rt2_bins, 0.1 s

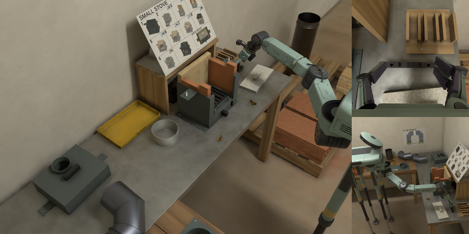R 895 -401 80, 50 0 -87, 0 -100 0, 108. Base. Camera 81 1020 1266, 48 -52 -71, -76 -65 -4

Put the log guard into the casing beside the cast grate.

0 129 128 122 128 128 128 25 128 128 128
